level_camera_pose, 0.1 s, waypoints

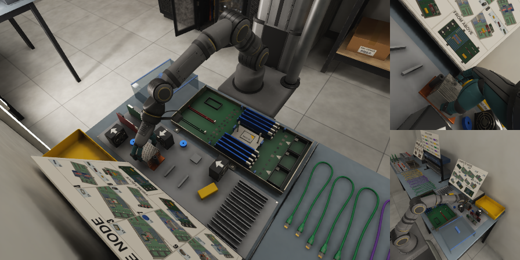R -195 645 373, -8 99 -11, -58 -13 -80, 53, tips 13 8 105, 17 73 105, 3 73 105. Base. Camera 684, -4 81 58, 100 5 0
R451661343492599489442487420053t500500500i500500500m500500500 B500500500

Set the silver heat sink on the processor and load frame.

R453647343492599489441487420038t502528495i500482498m500489498
